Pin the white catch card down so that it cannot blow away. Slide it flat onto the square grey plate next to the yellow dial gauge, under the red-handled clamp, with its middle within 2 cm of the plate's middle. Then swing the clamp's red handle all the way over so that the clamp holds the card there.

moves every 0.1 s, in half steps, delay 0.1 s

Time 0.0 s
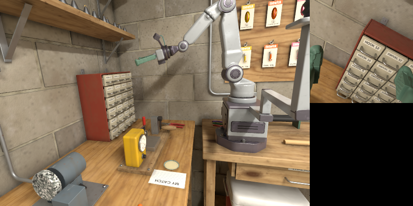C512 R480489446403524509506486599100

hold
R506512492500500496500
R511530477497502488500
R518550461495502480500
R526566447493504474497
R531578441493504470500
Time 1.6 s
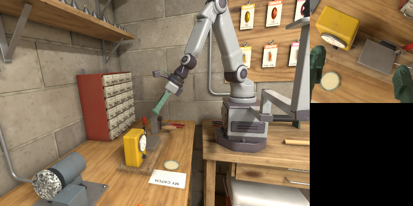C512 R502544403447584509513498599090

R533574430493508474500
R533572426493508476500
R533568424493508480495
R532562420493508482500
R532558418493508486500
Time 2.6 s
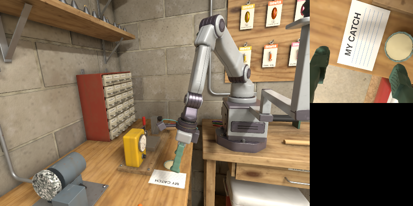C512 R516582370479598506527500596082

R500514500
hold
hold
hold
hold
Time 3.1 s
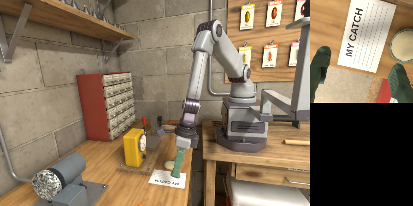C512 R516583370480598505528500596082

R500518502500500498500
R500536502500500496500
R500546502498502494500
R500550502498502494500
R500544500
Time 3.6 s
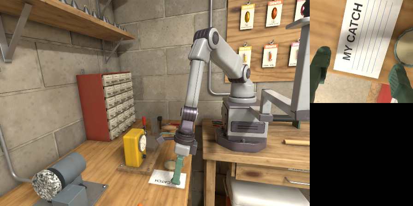C512 R516593370484599505529500596082

R502530500500500498500
R502518500
R500516500498500498488
hold
hold
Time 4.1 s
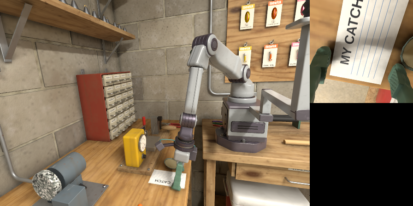C512 R517595371486599508529497596074

R498516496
hold
hold
hold
hold
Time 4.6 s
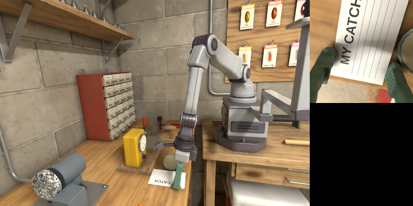C512 R517595370485599506529498596072

R498514504496500500500
hold
hold
hold
hold
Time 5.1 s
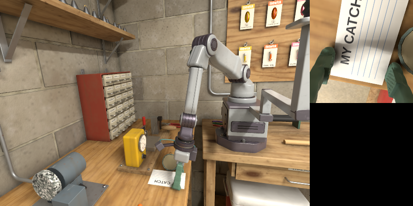C512 R516595370485599505529499596072

hold
R500504504
R500494504
R500480502
R504468498
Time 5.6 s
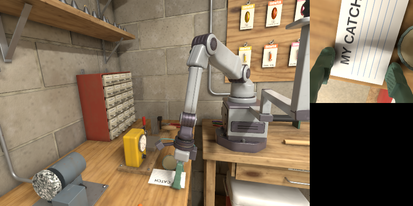C512 R517594370485599505529500596072

R506466498
R506470498
R504482498
R502494500
hold
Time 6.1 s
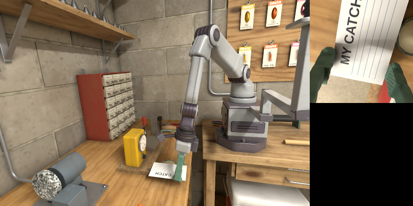C512 R518588370485599504529500596072

hold
R499486516
R500472536502500502500
R501460556502500504500
R503452572
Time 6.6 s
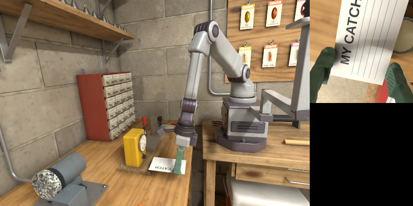C512 R518582377484599505529500596072

R508452582
R512458588500502498500
R514468591500502496500
R512478594500500494500
R498496594500500492500
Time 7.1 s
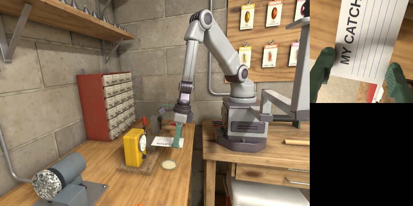C512 R521572401486599504529500596072

R482516591500500494500
R466534580500500496500
R451544566
R440542553502498502500
R434532541502498504500
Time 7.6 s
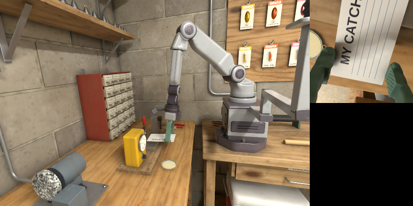C512 R511580421488599503529500596072

R433524531502500506500
R441518523502500506500
R457512514
R470510507502500500511
hold
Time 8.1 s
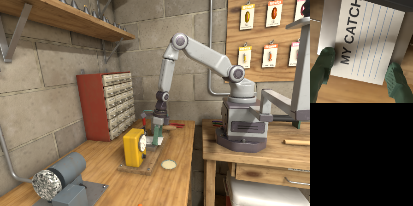C512 R498586427485599504529500596072

R492504500
hold
hold
hold
R496478500502500502497
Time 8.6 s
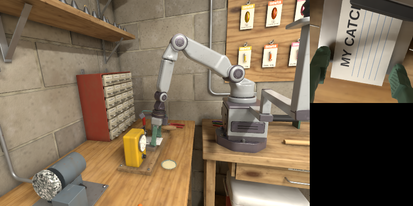C512 R497586427486599505529500596084

R492452500504500504490
R474434493506500510460
R450426492507500514460
R428432503507502516460
R417446520507502516460
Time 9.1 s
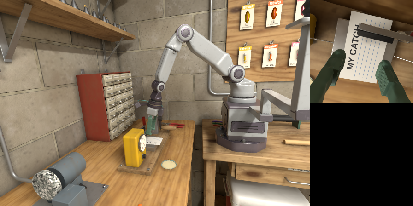C512 R487569426476597510529498596024

R414460538507502514476
R422472552505500512500
R453488566504500510500
R485500575
R507506566
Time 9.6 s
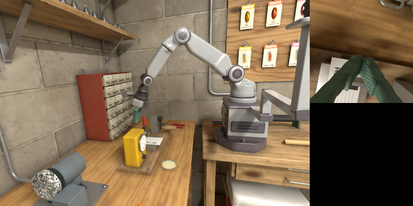C512 R471563441468594513530497595000

R514508551500500502500
R509504528
R502500508
hold
hold
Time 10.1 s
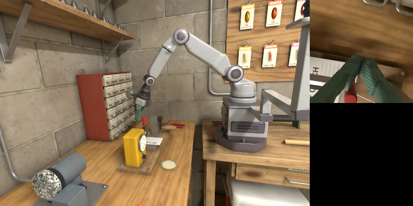C512 R473564448467593513530497595000

R514500491500500496500
R529500483498500494500
R539502482498500492500
R543504484498500492500
R553510486498498490500
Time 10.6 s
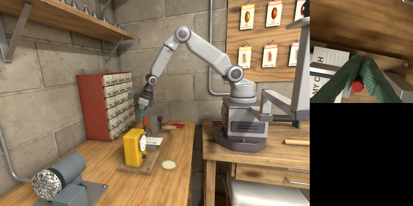C512 R480564445470595512530497595000

R559518483497498488500
R555530483498500490500
R549536484496500490500
R543542486496498490500
R534546488496498490500
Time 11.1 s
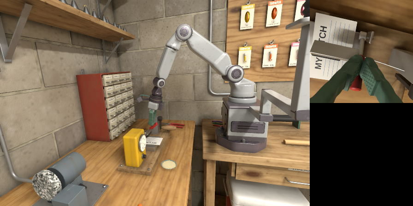C512 R494572441479597509529497596000

R526546493498500490500
R516538495498500494500
R508520498498500496500
hold
R502504500
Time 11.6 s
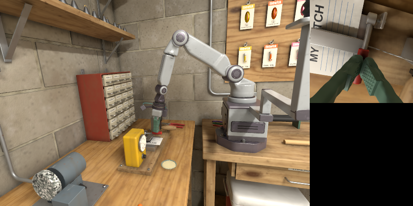C512 R498579440484598507529498596000

hold
R502502500500500500509
R502484500502500502500
R502462498504500504540
R502436490506500506533
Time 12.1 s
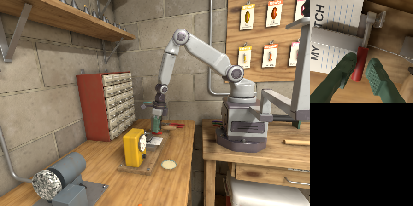C512 R498575439483598509529497596025

R501422482508500508540
R501418474510500508539
R501422470510500508536
R501438474508500506500
R501458482506500504500
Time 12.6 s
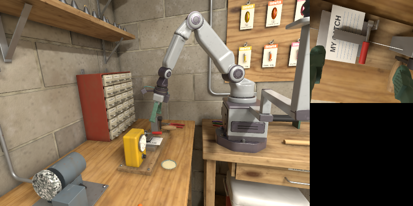C512 R498555433476596517529491595100

R500478490
hold
R500500500
hold
hold
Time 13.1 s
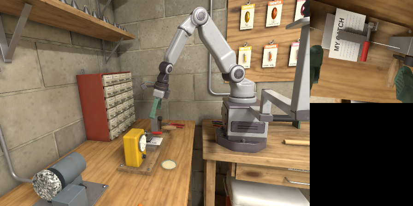C512 R498552432475595518529490595100

hold
hold
hold
hold
hold
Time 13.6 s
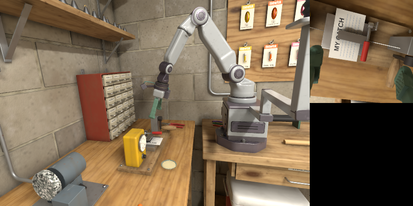C512 R498552432475595518529490595100

hold
hold
hold
hold
hold
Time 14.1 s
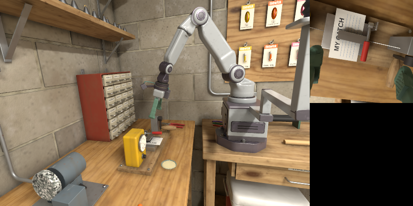C512 R498552432475595518529490595100

hold
hold
hold
hold
hold
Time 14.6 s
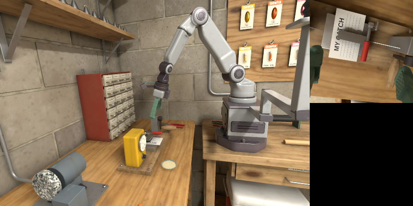C512 R498552432475595518529490595100

done
